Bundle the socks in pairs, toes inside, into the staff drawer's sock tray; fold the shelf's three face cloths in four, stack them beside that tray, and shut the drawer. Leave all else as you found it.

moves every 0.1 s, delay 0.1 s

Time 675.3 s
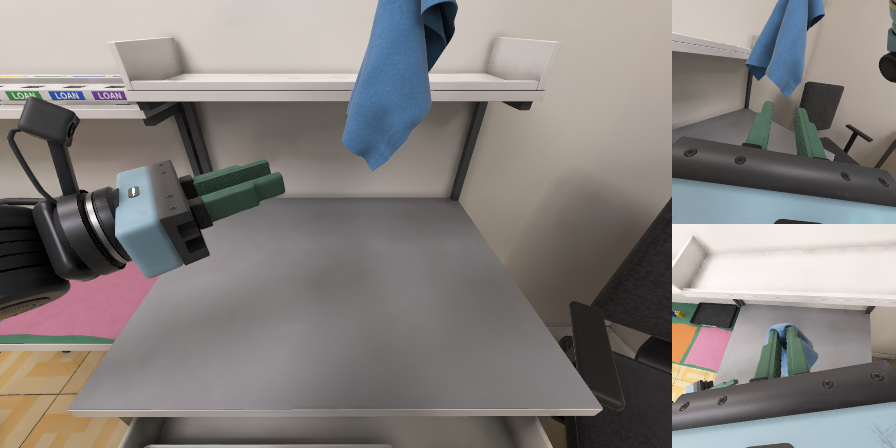C536 R519489335473561574594500535009e591505276 L486534314584492553554500416027e372565257 E500536

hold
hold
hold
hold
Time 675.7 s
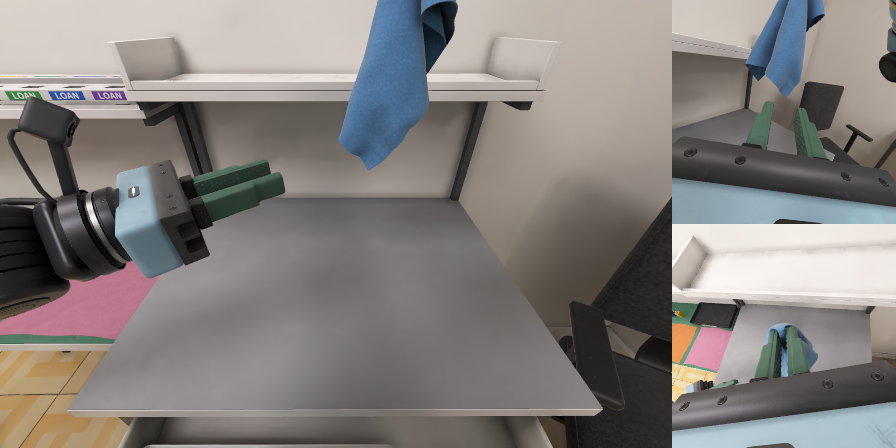C536 R519489335473561574594500535009e591505276 L486534314584492553554500416027e372565257 E500536

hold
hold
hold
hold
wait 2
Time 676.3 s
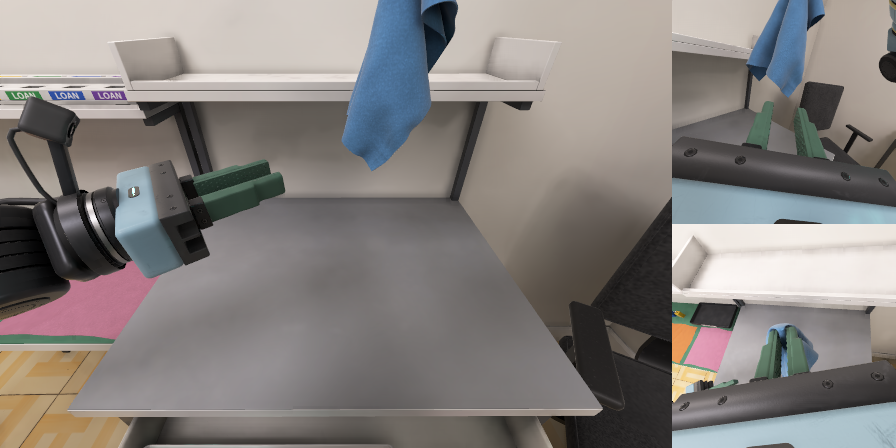C536 R519489335473561574594500535009e591505276 L486534314584492553554500416027e372565257 E500536

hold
R500498500 L501499501501501498500
R500497500 L503499502501502497500
R500495500501500500500 L504499502501503495500
R500494500 L505498503502504494500
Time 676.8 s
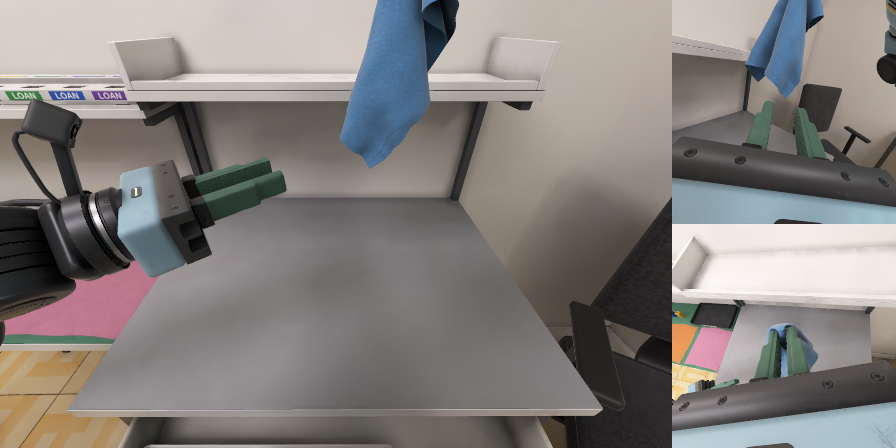C536 R519489335473561574594500535009e591505276 L486534314585490552552500415027e372566257 E500536

R500492500502500501500 L507497504502505493500
R500492500 L507497504502506492500
R500492500502500501500 L507497504503506492500
R500491500 L507497504503506492500
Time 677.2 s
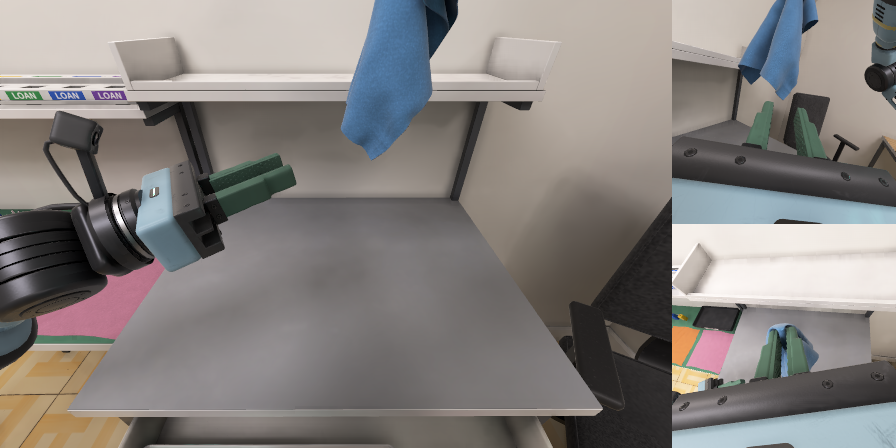C536 R519486335472559576594500535009e590504275 L489533315587480545546497411027e375570259 E500536

R500491500502500501500 L507497505502505492500
R500492500502500501500 L506496504502505492500
R500492500502500501500 L506496504502506492500
R500491500 L506497504502506492500
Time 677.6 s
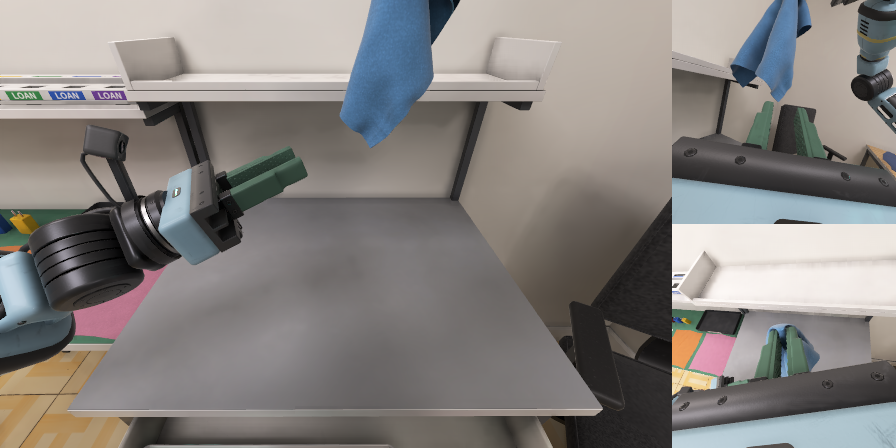C536 R519482335471557577594500535009e589503275 L492531317587468537538495408027e379574262 E500536

R500492500502500500500 L507497504502505492500
R500492500502500500500 L507497505503505492500
R500491500502500501500e496502503 L506497505503506492500
R500491500502500501500e495503504 L506497504502506492500
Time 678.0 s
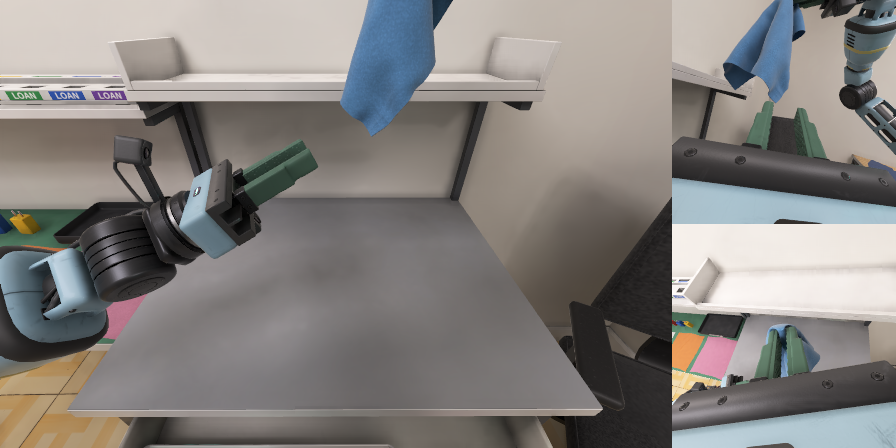C536 R519478335471555578594500535009e589501274 L495530319585457529529495405027e384576266 E500536

R500493500e496501502 L506497504502505492500
R501492500502500500500e498498499 L506497504502505492500
R500491499502500501500 L506497504502506492500
R500492500502500501500 L506497504502506492500
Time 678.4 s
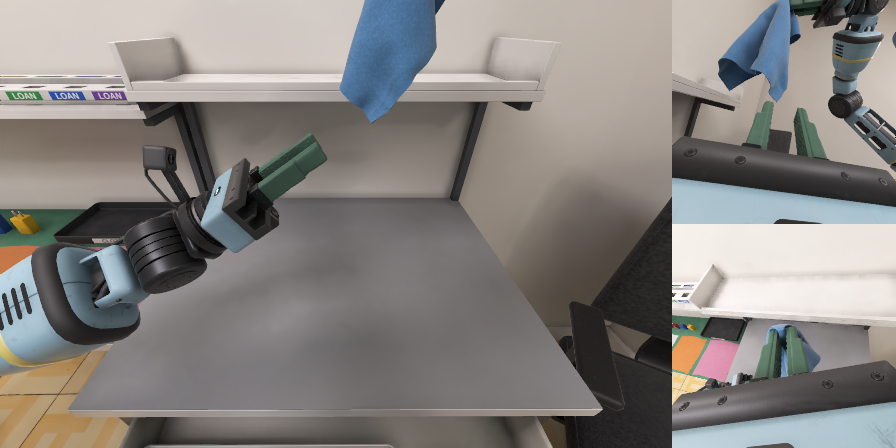C536 R519475335470553580594500535009e587502275 L497529321582446520521495402027e389578269 E500536

R500492500502500501500 L506497504503505492500
R500492500 L505497504503505492500
R500491500502500501500 L505497505502506492500
R499491500 L505497504502506492500
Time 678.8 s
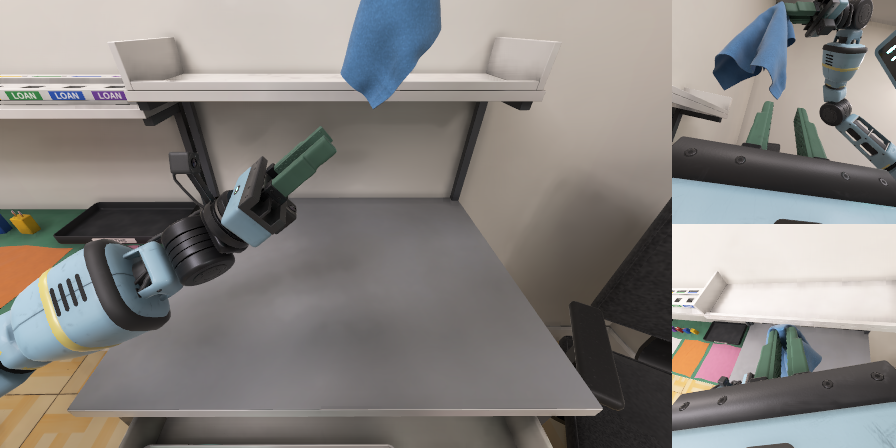C536 R519471335470550581594500535009e586500274 L499528323576436511512497401027e396580273 E500536

R500492500502500500500 L506498504502505493500
R500493500502500500500 L505498504502504494500
R500495500 L503498503501504495500
R500496500 L502499502501503496500
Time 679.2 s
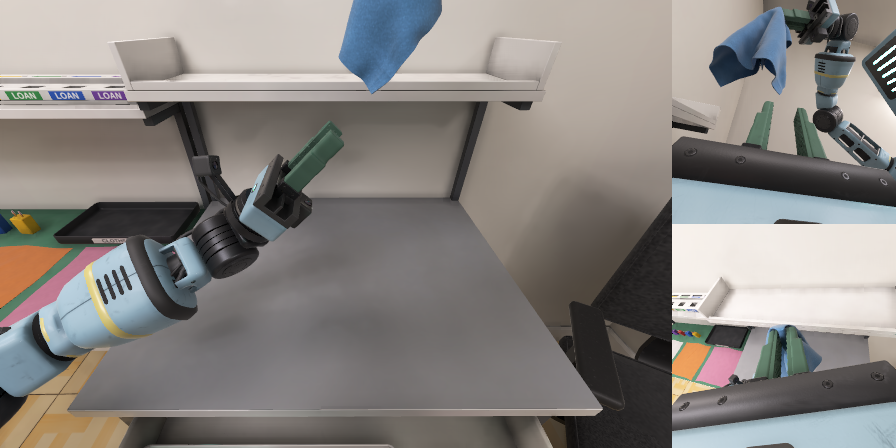C536 R519468335469548582594500535009e585499274 L502526324569428503504500400027e403581277 E500536

Re497502502
hold
hold
hold
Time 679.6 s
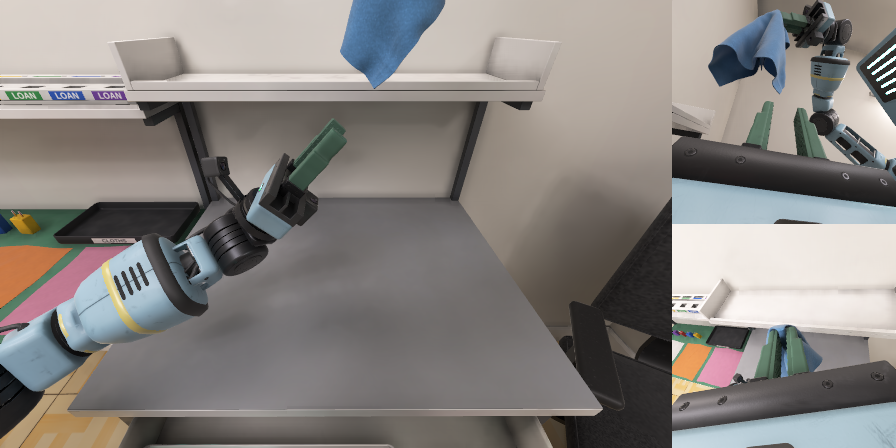C536 R519467335469548582594500535009e584499274 L502526325567426500501500400027e405581278 E500536

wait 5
L502497501
L503495502
L504492502
L505491502
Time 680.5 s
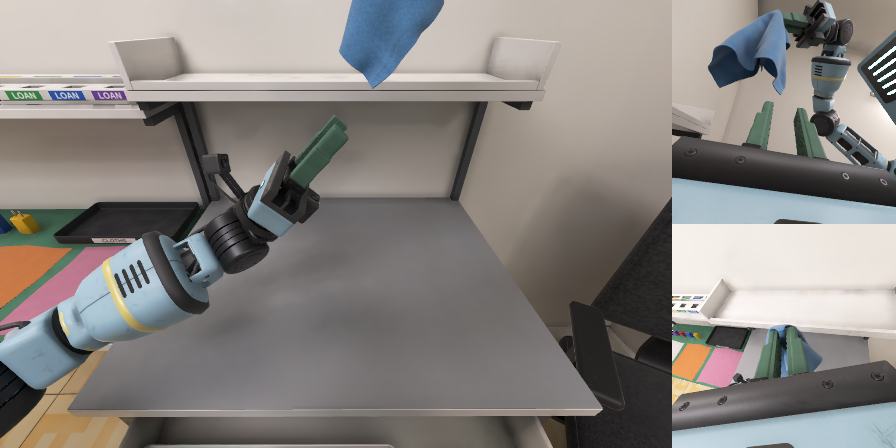C536 R519467335469548582594500535009e584499274 L503525325567426500501500400027e406581279 E500536

L507489501
L508489501
L508489502
L508489502
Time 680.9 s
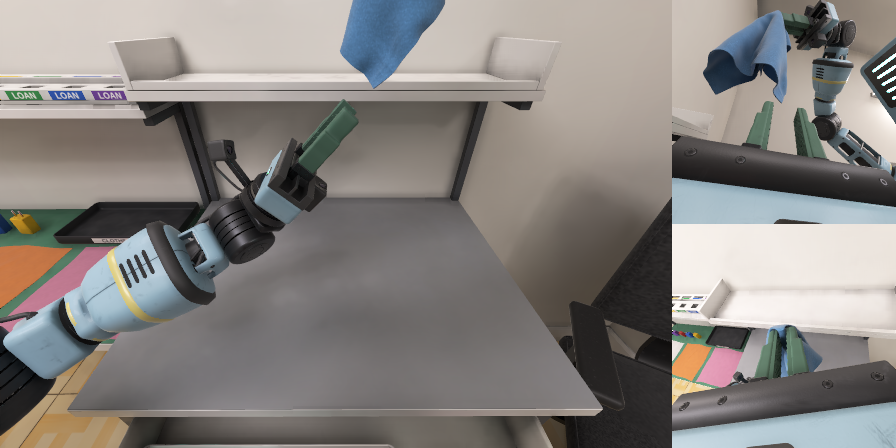C536 R519467335469548582594500535009e584499274 L506521326567426500501500400027e408579281 E500536

L508489501
L509489500
L509490500
L508491500
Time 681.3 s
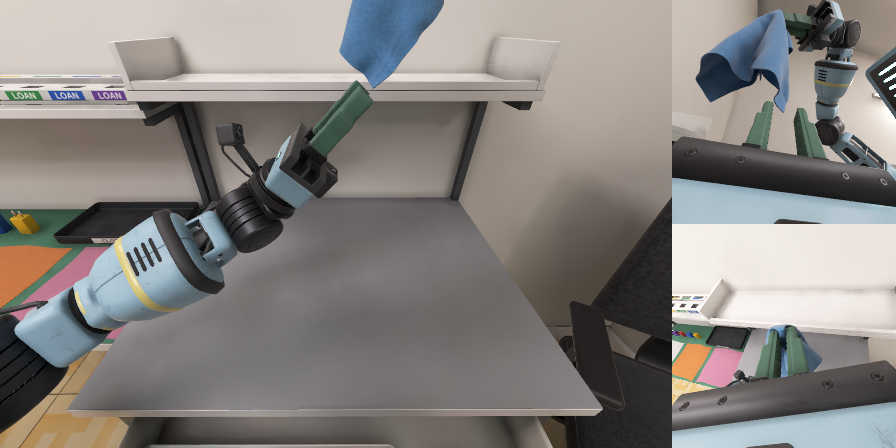C536 R519467335469548582594500535009e584499274 L509516326567426500501500400027e411577283 E500536

L506494500
L504495499
hold
L501499500
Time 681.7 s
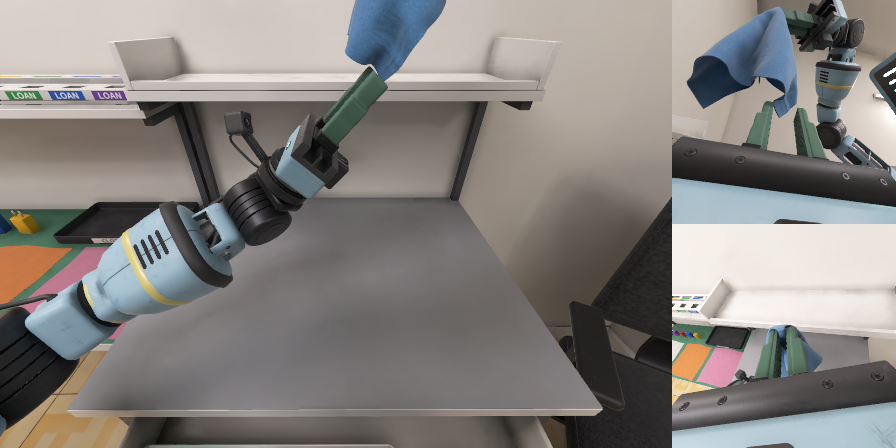C536 R519467335469548582594500535009e584499274 L512513326567426500501500400027e414576284 E500536

hold
hold
hold
hold
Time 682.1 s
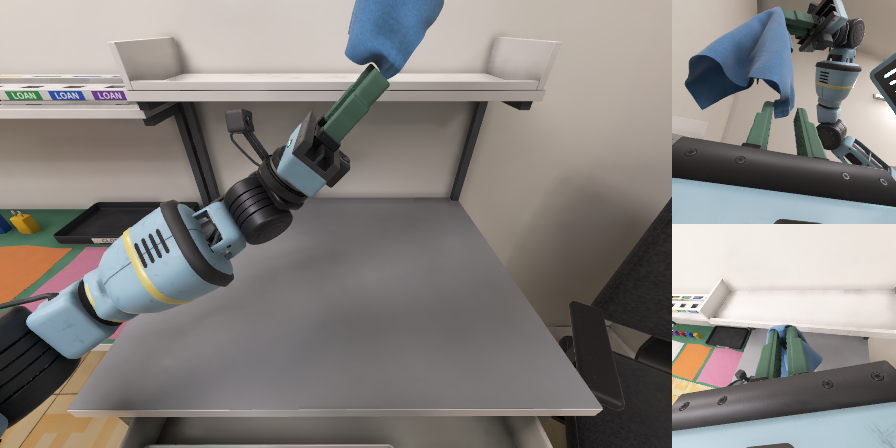C536 R519467335469548582594500535009e584499274 L512513326567426500501500400027e414576284 E500536

hold
hold
hold
hold
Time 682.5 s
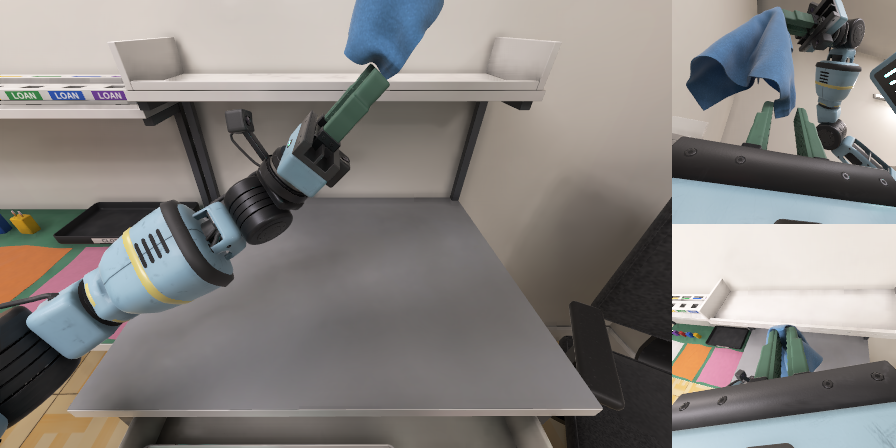C536 R519467335469548582594500535009e584499274 L512513326567426500501500400027e414576284 E500536

hold
hold
hold
hold
